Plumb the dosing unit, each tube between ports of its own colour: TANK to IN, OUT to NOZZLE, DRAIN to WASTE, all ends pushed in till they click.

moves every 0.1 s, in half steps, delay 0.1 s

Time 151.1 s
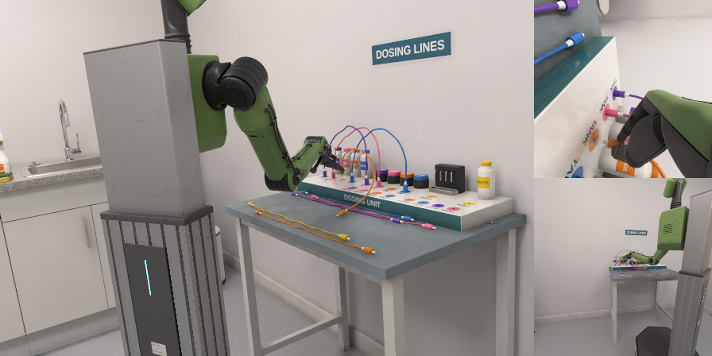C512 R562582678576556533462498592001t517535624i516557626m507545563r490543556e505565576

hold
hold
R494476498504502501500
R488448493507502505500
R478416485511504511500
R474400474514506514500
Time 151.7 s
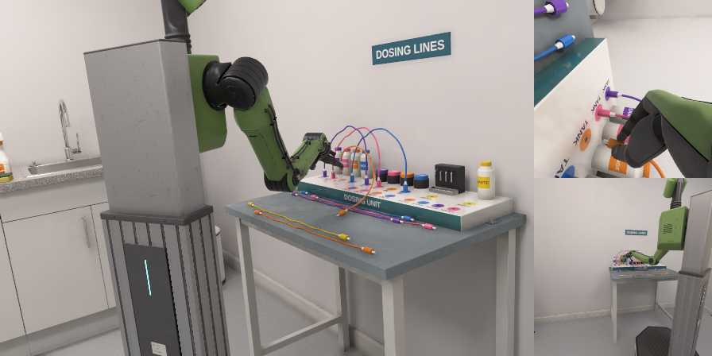C512 R560575677575556534463494593001t517535624i516557626m507545563r490543556e504565576

R473394466518510520500t500508497i501492497
R477408461522514526500t500510497i501490497
R494456476524518533500t500511496i501489496
R513504494523522539500t500513496i502487496
R516520493522524541500t501515495i503486494m500500499
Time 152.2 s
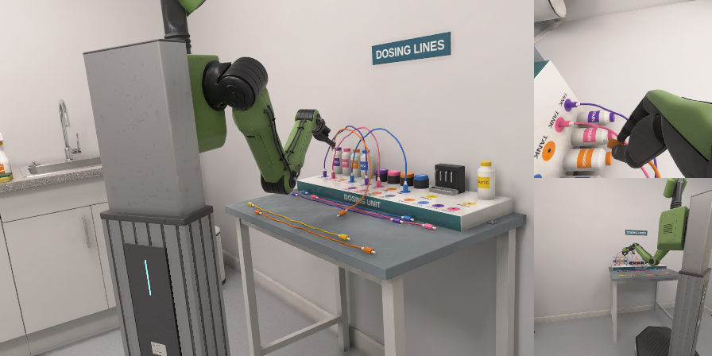C512 R555556670566566536478471593000t517535624i516556625m507545563r490543556e503566574

R506510481522522541500t500509497i501491497
R492494465523520539500t500507498i501493498
R486486458522520537500
R488494465516516530500t500507498m500500501
R495504481511512522500
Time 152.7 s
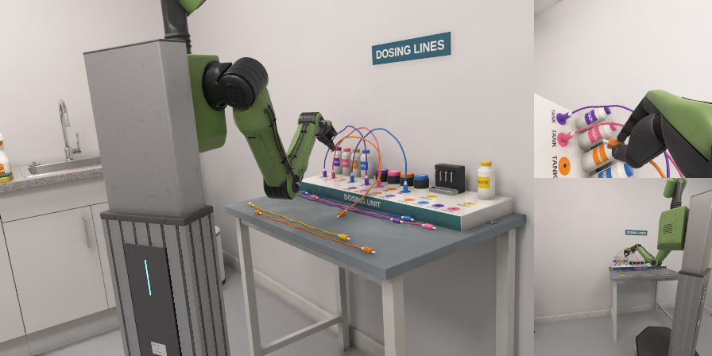C512 R554557663547579540509450586001t516535624i516557626m507545562r490543556e504570567

R499508491506506513500
hold
hold
hold
B497500503
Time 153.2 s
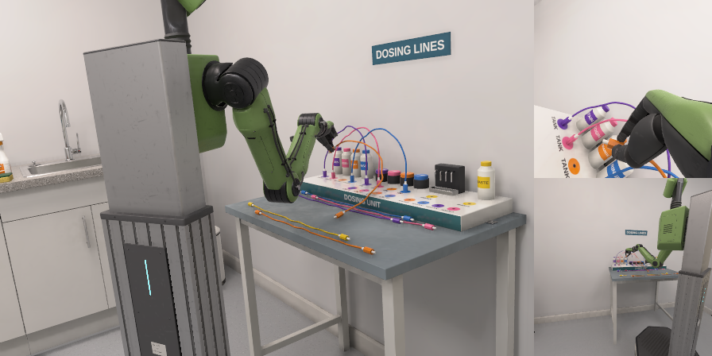C512 R553558661542581541516448584001t516535624i516556626m507545563r490543556e504571566

B488500513
B474499528
R496496498 B459498544
B448497555
R495494496 B440497562
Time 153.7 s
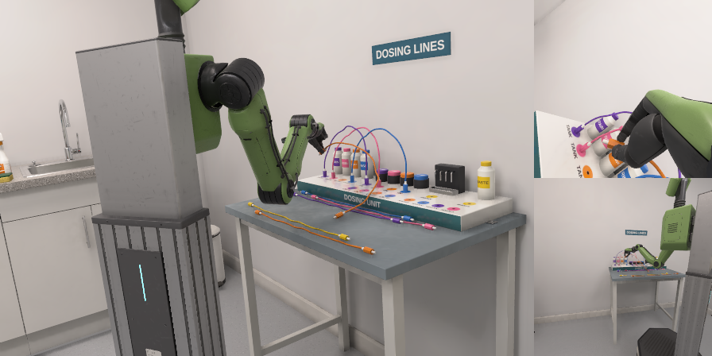C512 R537559661538581545509449585001t516535624i516556626m507545563r490543556e493571559

R499498497 B436496567
R500500500 B434496569
B437496566
B443497559
B452497551
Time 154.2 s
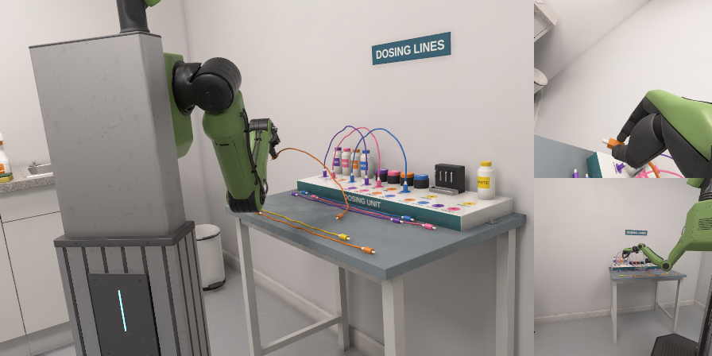C512 R492558649527581553488448585001t516535624i516556626m507545563r490543556e474571541

R503502503 B463498538
B476499524
R503504503
R503504503
hold
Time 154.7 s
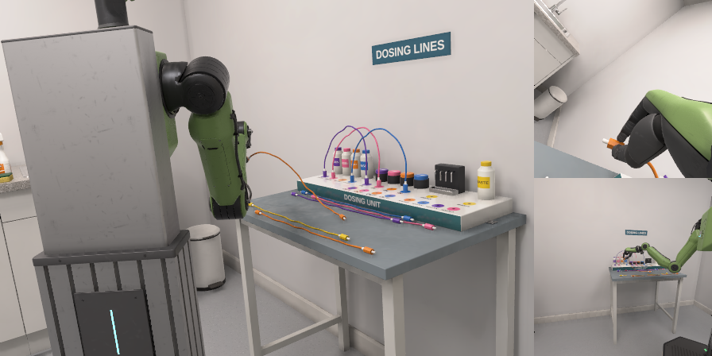C512 R475558641522580555480448583001t516535624i516556626m507545563r490543556e469571534

hold
hold
hold
hold
hold
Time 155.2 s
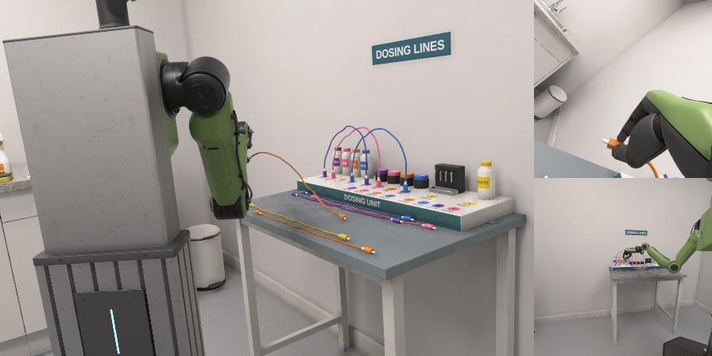C512 R475558642522581555480448583001t516535624i516556626m507545563r490543556e469571534

R504510507498504510500
R508522514495510521500
R515538524492518535500
R517548531491524545500
R516552534491526551500
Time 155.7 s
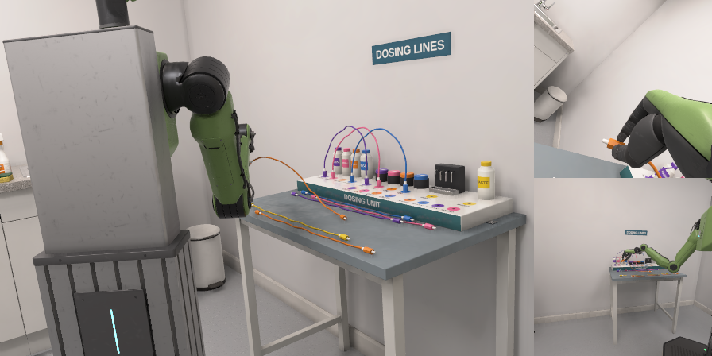C512 R477564645511586550497450586001t516535624i516556626m507545563r490543556e472569536

R516552534489528549500
R517552531491528548500
R514554531491530548500t501508498i501491497
R512556530491530548500t501507498i501493497
R512554530491532548500i501492497
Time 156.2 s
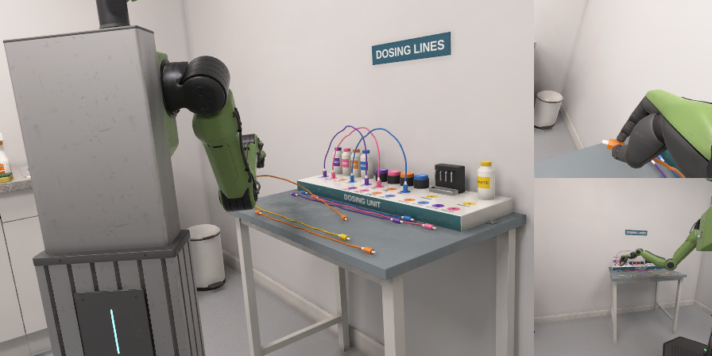C512 R479578654484589543538465586000t516535624i516556626m507545563r490543556e475566542

R511554528489532547500i501493497
R510554527491532545500t501509497i501492497
R508554526491532542500t502510497i502490497m500500499
R505556520491528537500t502512496i502488496
R503556511494518523500t502513496i503486495
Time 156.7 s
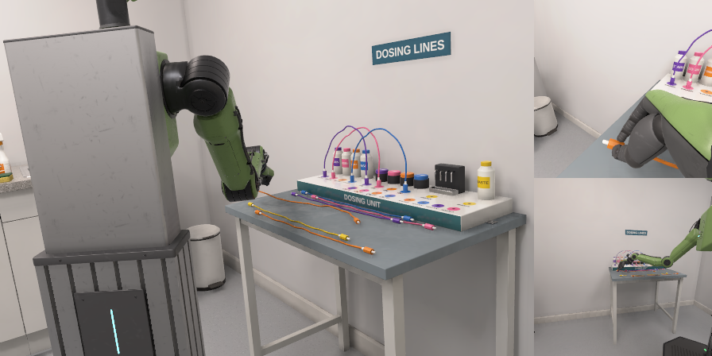C512 R480592661461581543569494572000t516535624i516556625m507545563r490543556e476560549

R503554503t501512496i502488495
R501536499t501506498i501494498
hold
R501502499i500494498m500500501
hold
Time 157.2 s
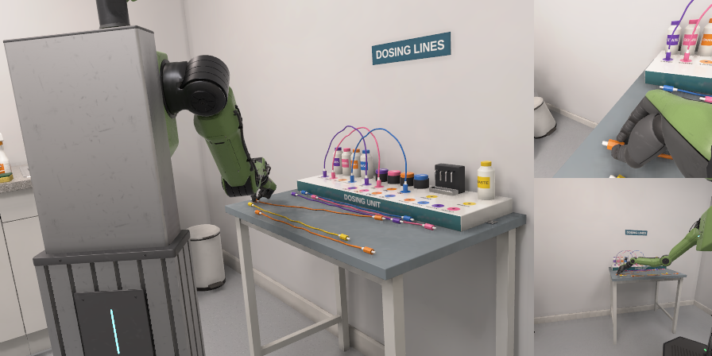C512 R480601662458579544573500568001t517535624i517556626m507545563r490543556e476559549

Rt500505498i500495498
Rt500502500i501498500m500500499
Rt500499500i501501500m500500499
Rt500498500i501502500
Rt500497500i500503500
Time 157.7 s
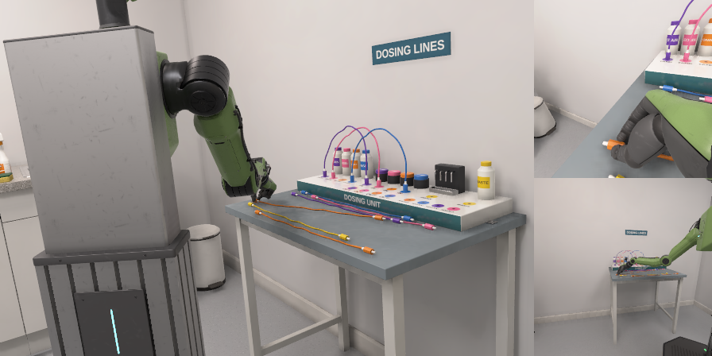C512 R480601661458580544573500568002t517534624i517557626m507545563r490543556e476560549

Rt499496500i499504500
Rt499494500i499507500m500499505r500498504
Rt499497500m500499504r500499505
Rt499499500i499504500m500499508r500499505
Rt499500500m500500505r500499505
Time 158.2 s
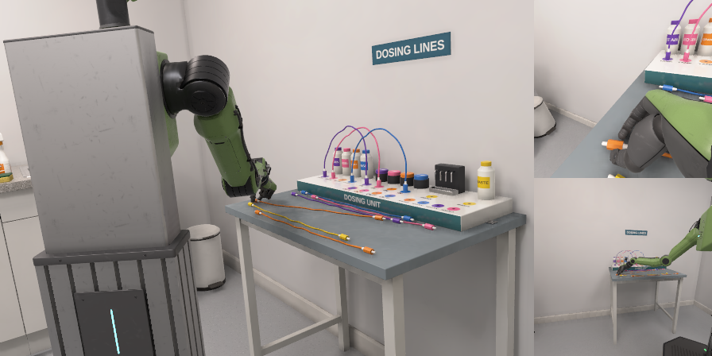C512 R480601661458580544573500568011t516528624i516564626m507544566r490542560e476560549

Rr500499505
Rt499500500m499500502r500499504
R500498500m499500502
R500492500
R503484497m500500502
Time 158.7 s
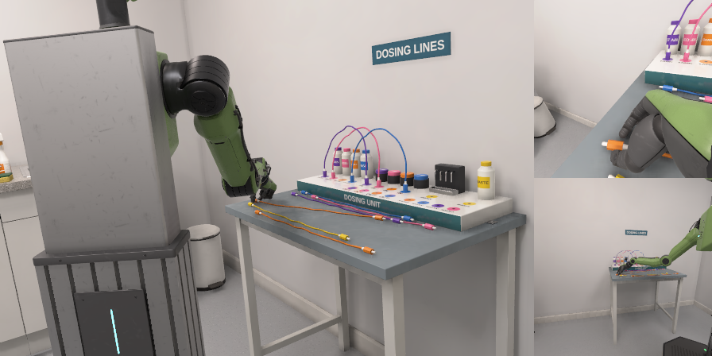C512 R480601661458580544573500568011t515528624i515565626m506544572r490541566e476560549

R517472480501502499500m500500502
R532468464501504496500
R526478469500504497500
R510490487
hold
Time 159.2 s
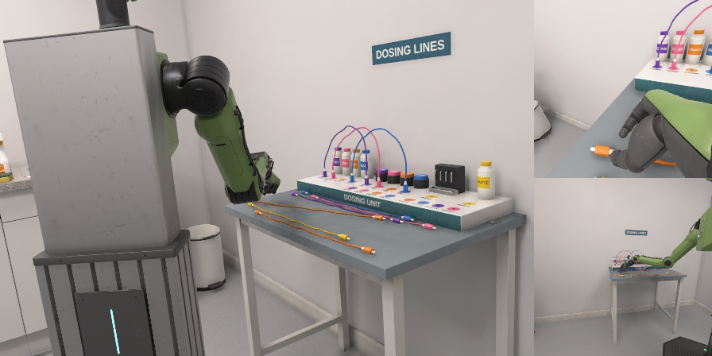C512 R485595656461580546575499567011t515528624i515565626m506543574r490541566e478564544

hold
hold
hold
R506488480503500497500
R512478458506500494500
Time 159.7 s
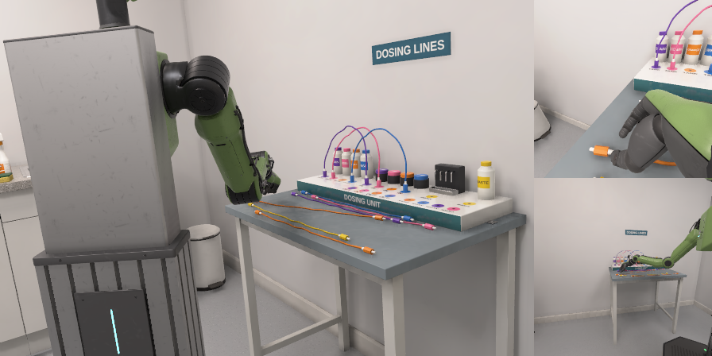C512 R485595656461580545575498567011t515528624i515565626m506543574r490541566e479564543

R519470425510500490500
R523470400514500489500
R527482384516500488500
R527496382513498487500
R526504383513498487500
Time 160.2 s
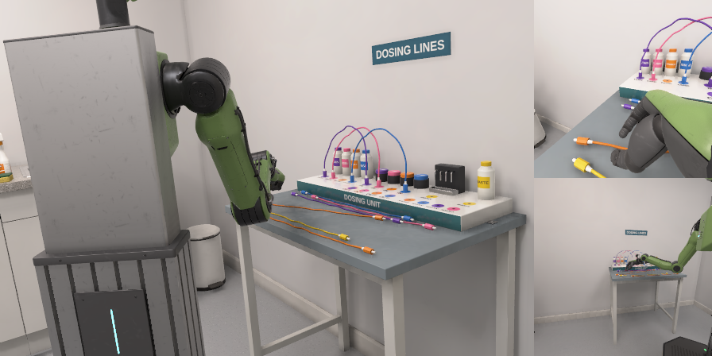C512 R491589634469578554574485566011t515528624i515565626m506543574r490541566e486576517

R526506383513496490500
R527500382513494490500
R529492383510492490500
R530488387506488492500
R530488399503484494500
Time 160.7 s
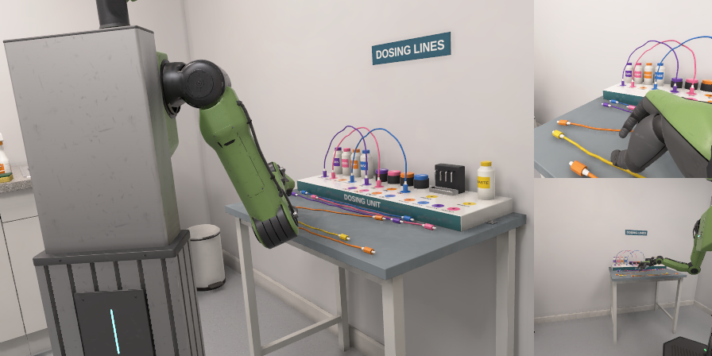C512 R499588604473575560568471567011t515528624i515565626m506543574r490541566e506571483

R524490418500482497500
R515494441496484499500
R506498469
R500500489
hold
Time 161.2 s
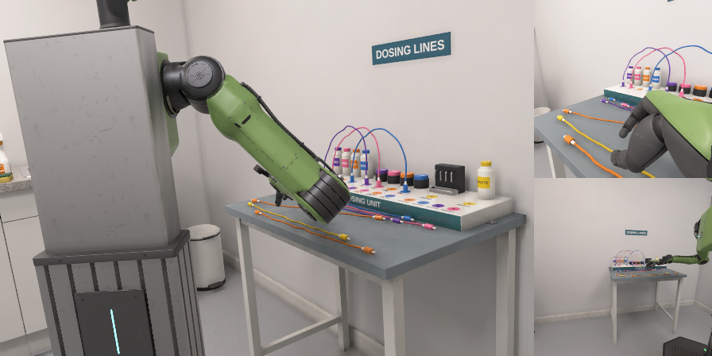C512 R503586588468576556560471575011t515528624i515565626m506543574r490541566e524556471

R500500500500500500500
B501500500
B506500506
B517500518
B530501535
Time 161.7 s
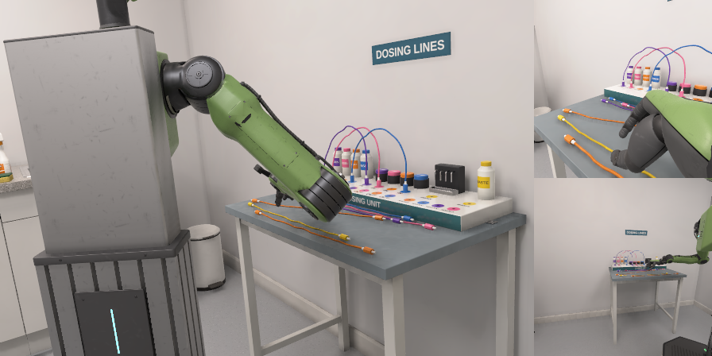C512 R503586589468576556559470575011t515528624i515565626m506543574r490541566e524556474

R498504507 B543502553
B553504566
B560505573
B565506577
R497500500 B568506578
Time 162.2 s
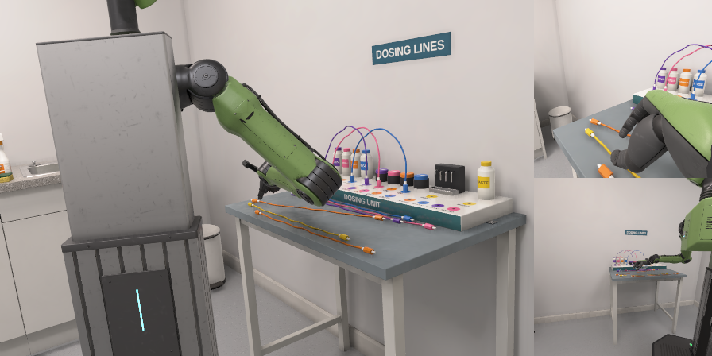C512 R481586627458576549545471584011t515528624i515565626m506543574r490541566e522556522

B569507577
B566506573
B562506565
B554505555
B544504545
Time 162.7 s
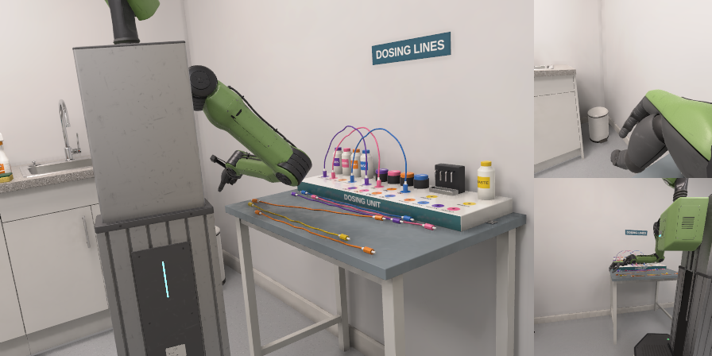C512 R440587671447576536522471593011t515528624i515565626m506543574r490541566e507556577

B532503531
B520503517
R505496495 B510502503
B513502489
B526502477
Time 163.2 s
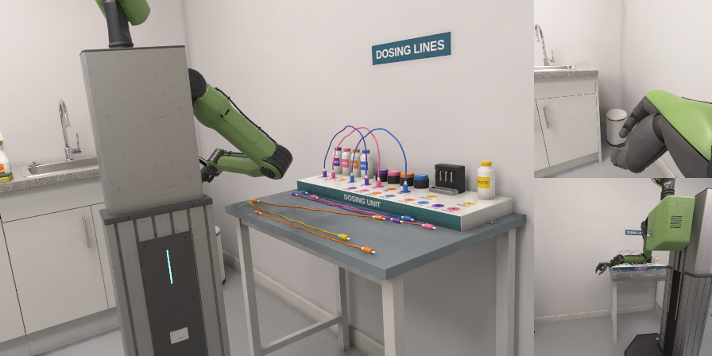C512 R425587683444577532514471595011t515528624i515565626m506543574r490541566e501556593

B542501464
R495506512 B551500451
R500504506 B553499448
B546499453
B532500463
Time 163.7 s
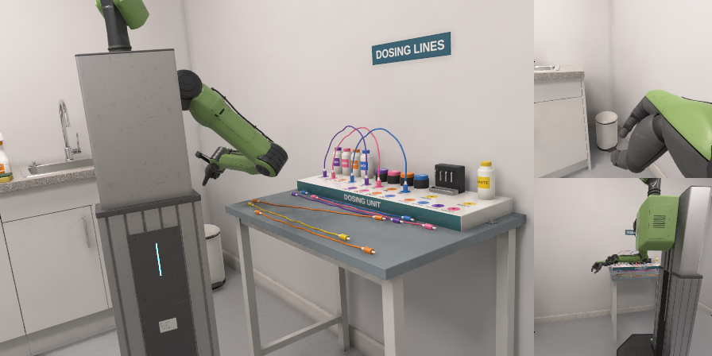C512 R430587702448577538524471592011t515528624i515565626m506543574r490541566e496556604

B514500477
B503500480
B499500474
B499500460
B500500445
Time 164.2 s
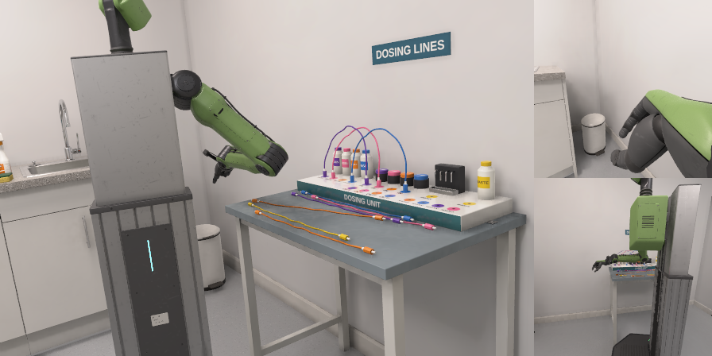C512 R442586703452576543533471590011t515528624i515565626m506543574r490541566e498556597

B500500436
B501500431
B501500432
B501500440
B500500453
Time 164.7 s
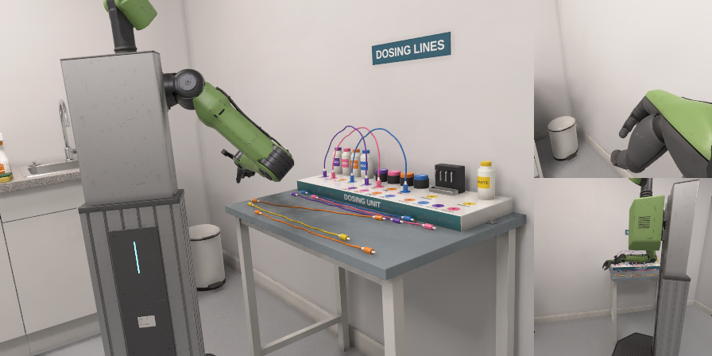C512 R470586690463576553553471580011t515528624i515565626m506543574r490541566e501556574

B500500470
B501500487
R499500501
R497500503
hold
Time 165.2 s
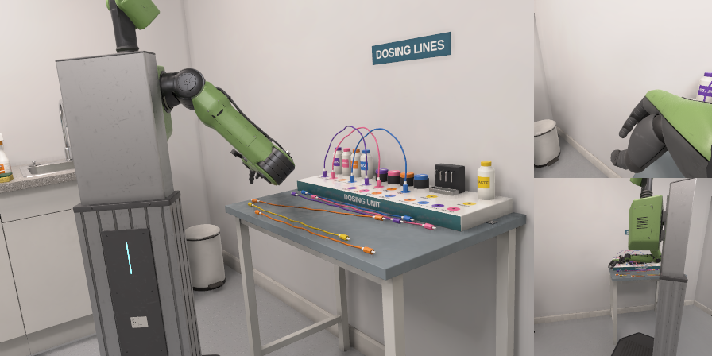C512 R478586685467576555559471575011t515528624i515565626m506543574r490541566e500556568

hold
hold
hold
R501500499
R510504482493504501500
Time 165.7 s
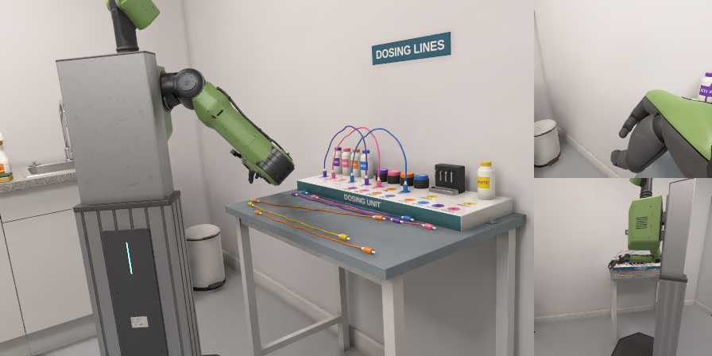C512 R478586685467576555559471575011t515528624i515565626m506543574r490541566e500556568

R521506461483506502500
R531510434472512505500
R537512417464516506500
R535514412460518505500
R526516417462516503500
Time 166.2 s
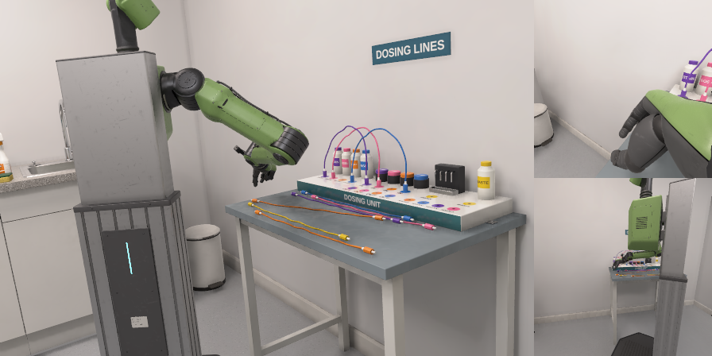C512 R485589671468585541566489574011t515528624i515565626m506543574r490541566e519530569

R509518431469512505500
R493518446479508507500
R488524470494500508500
R489528491504494510500
R494520500
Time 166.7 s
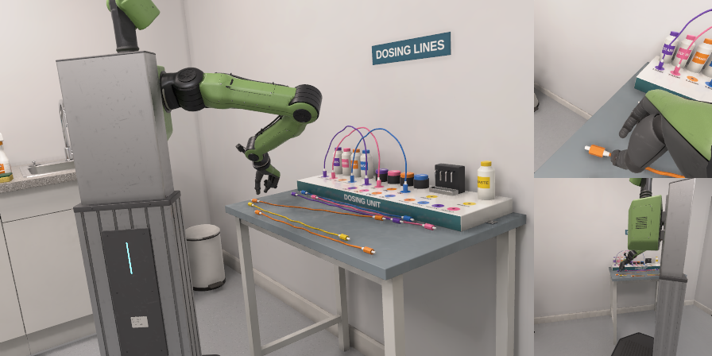C512 R485595657466590528571506570011t515528624i515565626m506543574r490541566e523519572

R499508501
R500502503500498500500
hold
hold
R493508504506498503500
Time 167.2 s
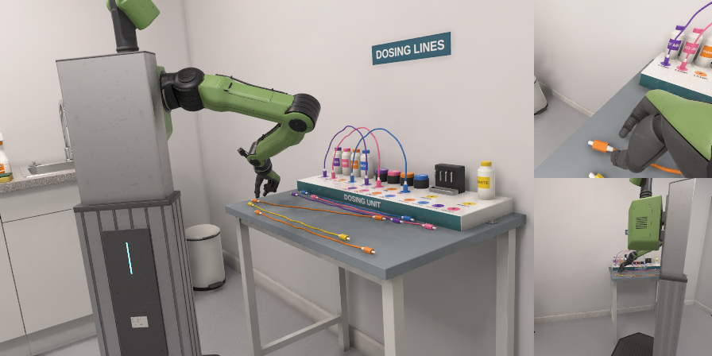C512 R485596657463589528569506572011t515528624i515565626m506543574r490541566e523520570

R486518511513496505500
R478522518517494506500
R476520518518494505500
R481520515513496502500
R490518510508500500500
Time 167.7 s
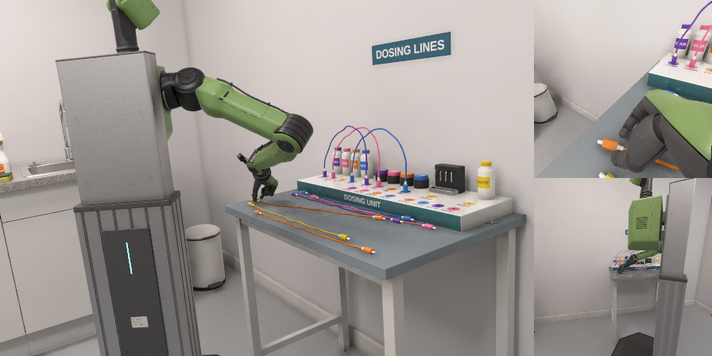C512 R481601661459583537566500575011t515528624i515565626m506543574r490541566e511539559

R496510504
hold
hold
hold
Rt499503501i500494500
hold
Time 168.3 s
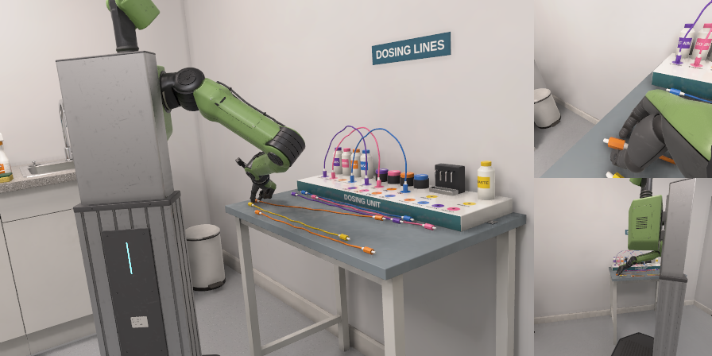C512 R480602662459582539566498575010t516529624i515565626m506543574r490541566e508541558

Rt499504500i500494500
Rt499506500i501494500
Rt499506500
Rt498502499i500498499
Rt499507497i501492497m500500499
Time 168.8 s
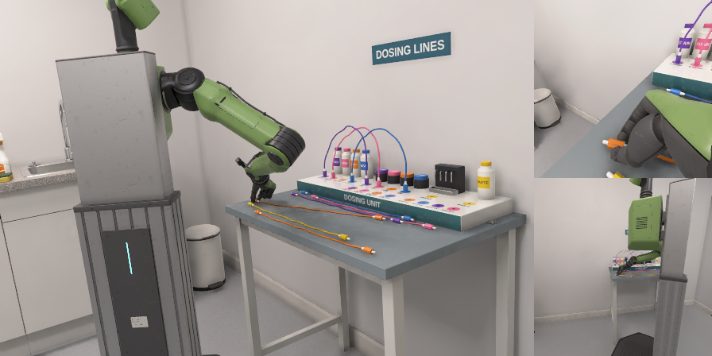C512 R480602662458582539566498575003t517533625i516558627m506544574r490541566e508541558

Rt500513495i502486495m500500497r500500497
Rt500517494i503483494
Rt500518494m500500497r500500497
Ri503483493m500500497r500500497
Rm500500497
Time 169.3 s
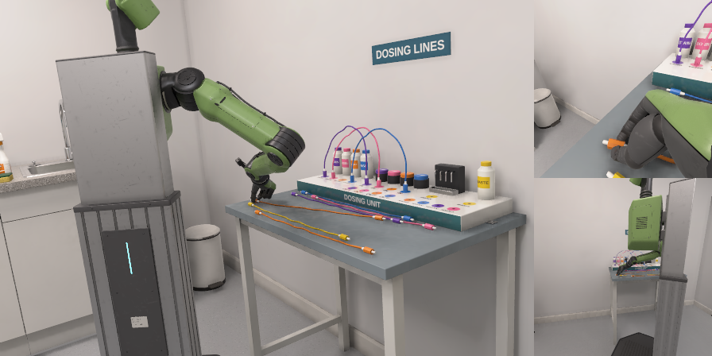C512 R480602662459582539566498575002t517533624i516556626m506544570r490541562e508541558

Rm500500497r500500497
R500488500497500500500
R501464501494500500500m500500497r500501497
R505446509493490490500t501516495i503486495m500500497
R511444520496474476500t500510497i501491497r500501497
R516452529498464466500t500509498i501493498m500500497r500501498
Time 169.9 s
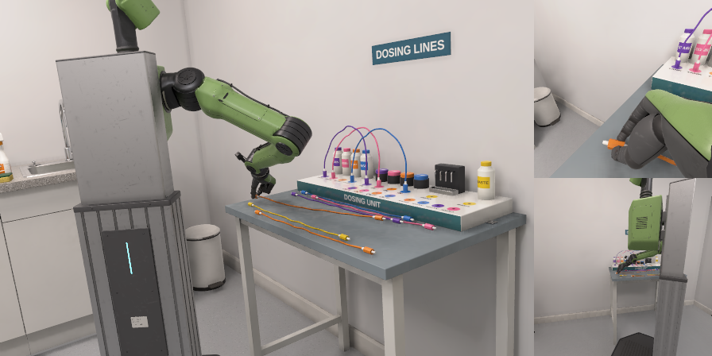C512 R481595662461585534563498578002t516533624i517557626m506544566r490542558e519528567

R519462532500458462500t500508498m500501498
R526476533502456462500
R539492535504456463500
R551502537506456466500
R561510538509454469500t501510497i502490496
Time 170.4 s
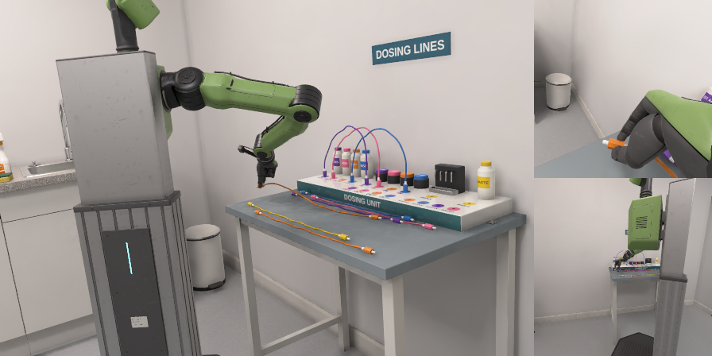C512 R489589670480595524526482595003t516533625i516557626m506545564r490542556e527511581

R570510539513452473500t501512496i502488495r500501500
R577506534516452476500t501514496i502487495m500500499
R580496526520452481500t501516495i502486495
R577486517524452482500t502517494i503484494
R576476510527454482500t502518494i503483493
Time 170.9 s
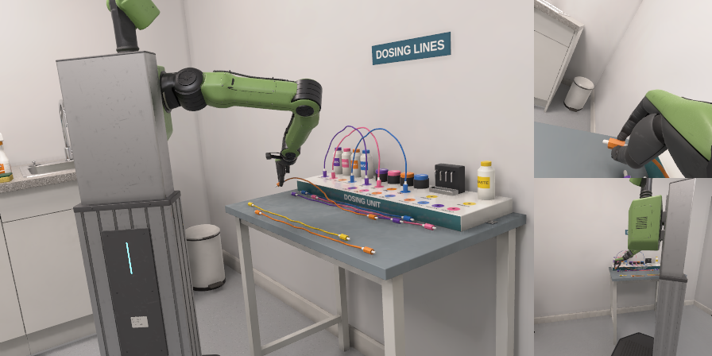C512 R508589679489594531480467592002t516534624i516557626m506545563r490543556e527510583

R575466503529454481500
R574460496529458478500t501517494
R572456492530460474500
R575460489530466468500
R578468489529472461500
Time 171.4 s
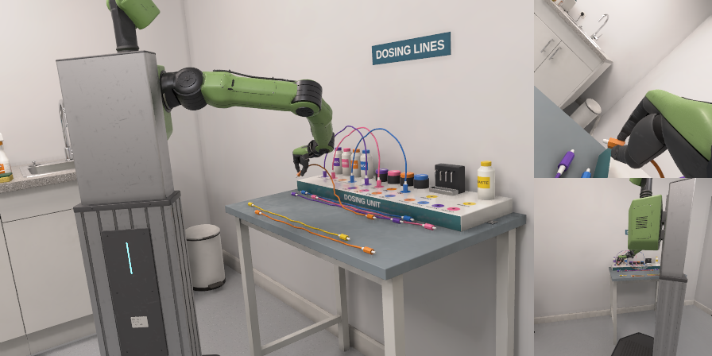C512 R528580680492586551441455567002t517534624i516557625m506545563r490543556e527510585

R578482489525480457500
R579492491522486451500t501515495i503486495
R581502489520492448500t500509497i501491497
R581508486517498445500t500508498i501492498
R574520488513504447500
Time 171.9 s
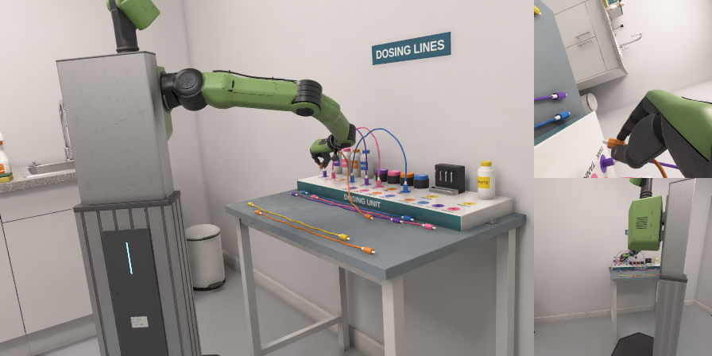C512 R550576677517571568417473549003t517533624i516557626m506545563r490543556e527511585

R562532493510512452500m500500501
R544540500505518465500
R525538506502520476500i501490496
R510528507500518486500t500511497i502489496
R501514504t500509497i501491497
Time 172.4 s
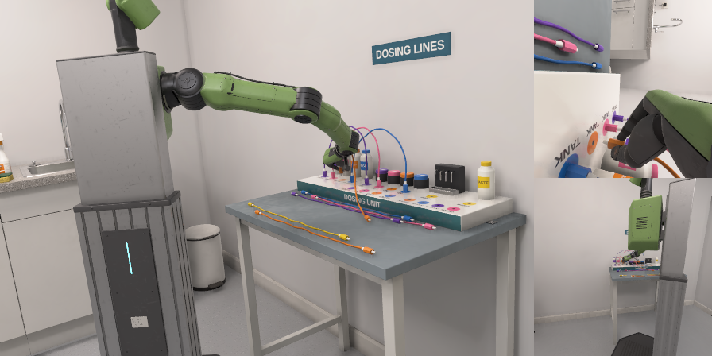C512 R563584677547557568419498558003t517533625i516557626m506545563r490543556e526517582

Ri501492497
hold
Rt500508498
hold
hold
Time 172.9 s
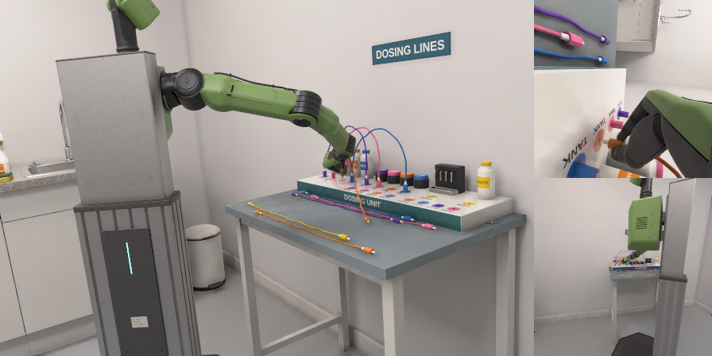C512 R563585677549556566420499560003t517533624i516557625m506545564r490543556e525517582

hold
hold
R499502501497504500500
R496506501494506500500
R496504501494506500500
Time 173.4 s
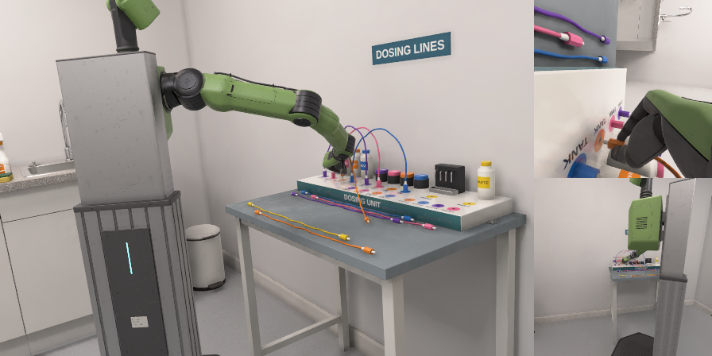C512 R563586677550558564421500562003t517533625i516557625m506545564r490543556e526517582

hold
R500502500
R499506499500504500500
R499508501500506500500
R499508501500508500500
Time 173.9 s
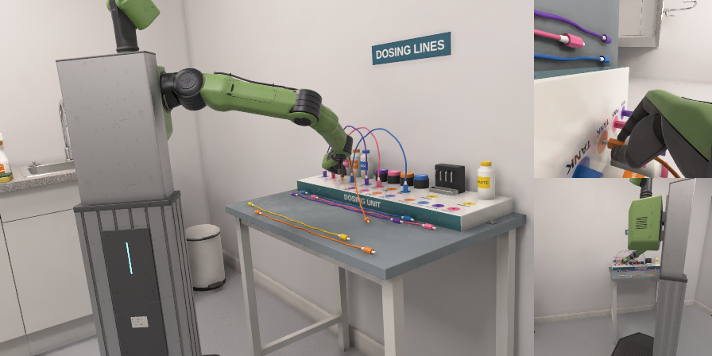C512 R563587677553559562424501565003t516533625i516557625m506545564r490543556e525517581

hold
Rt501510497
Rt502511497i502490497
Rt502513496i502488496m500500499
R501504499t503517494i503484494
